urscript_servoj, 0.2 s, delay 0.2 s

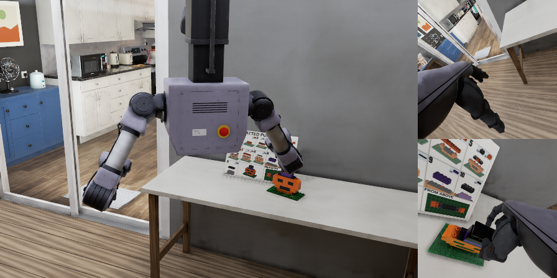R joints 9 34 83 5 -76 60, 474 -585 158, -3 4 -100, 48 -87 -5, 15, tips 15 25 109, 23 66 109, 5 45 63, -12 42 56, -28 39 51. L joints -31 29 129 12 -59 21, 330 350 148, 0 0 -100, -100 0 0, 96, tips 15 12 123, 26 -105 124, 5 -106 125, -16 -106 122, -40 -102 103. Torso joints 528. Base. Camera -1353 294 929, 93 -22 -30, -22 -98 2
servoj([0.1564, 0.5991, 1.4525, 0.0800, -1.3187, 1.0493]) # right
rq_move(216) # right
set_thumb([0.015, 0.025, 0.109]) # right
set_index([0.023, 0.066, 0.109]) # right
set_middle([0.005, 0.045, 0.063]) # right
set_ring([-0.012, 0.042, 0.056]) # right
set_little([-0.028, 0.039, 0.051]) # right
servoj([-0.5475, 0.4995, 2.2507, 0.2065, -1.0244, 0.3614]) # left
rq_move(0) # left
set_thumb([0.015, 0.012, 0.123]) # left
set_index([0.026, -0.105, 0.124]) # left
set_middle([0.005, -0.106, 0.125]) # left
set_ring([-0.016, -0.106, 0.122]) # left
set_little([-0.040, -0.102, 0.103]) # left
set_torso([0.528])
set_base([0.000, 0.000, 0.0000])

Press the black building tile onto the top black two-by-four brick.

servoj([0.1522, 0.5796, 1.4275, 0.0582, -1.2966, 1.0481]) # right
rq_move(255) # right
set_thumb([0.018, 0.045, 0.100]) # right
set_index([0.021, 0.047, 0.099]) # right
set_ring([-0.011, 0.041, 0.056]) # right
set_little([-0.027, 0.040, 0.051]) # right
servoj([-0.5490, 0.5028, 2.2509, 0.2069, -1.0230, 0.3640]) # left
set_base([0.000, 0.000, 0.0002])
